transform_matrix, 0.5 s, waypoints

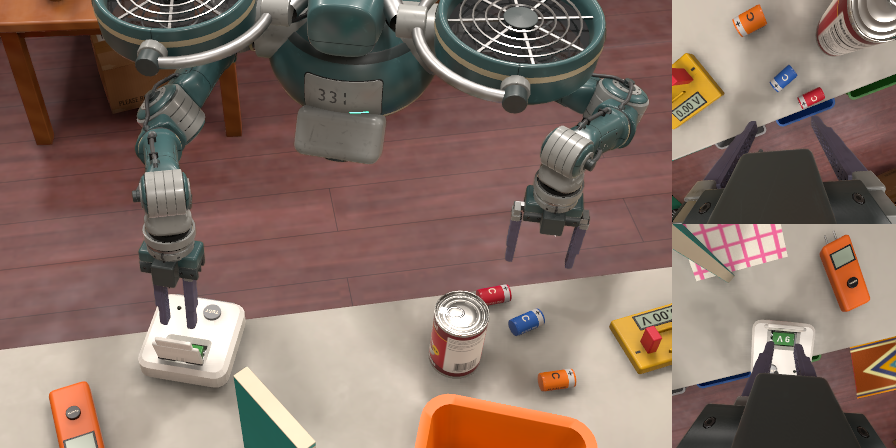R 501 -185 128, 17 -1 -99, -3 -100 0, 29. L 290 334 109, 0 0 -100, 0 -100 0, 80. Camera 1251 162 1264, -64 -10 -76, -15 99 0
right matrix: 0.985 -0.031 0.168 0.501 -0.031 -1.000 -0.005 -0.185 0.169 0.000 -0.986 0.128; gripper: 0.029
left matrix: 1.000 0.000 0.001 0.290 0.000 -1.000 0.000 0.334 0.001 0.000 -1.000 0.109; gripper: 0.080

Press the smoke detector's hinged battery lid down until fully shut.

right matrix: 0.962 -0.032 0.270 0.531 -0.030 -0.999 -0.011 -0.186 0.270 0.002 -0.963 0.124
left matrix: 1.000 0.000 0.000 0.290 0.000 -1.000 0.000 0.334 0.000 0.000 -1.000 0.109
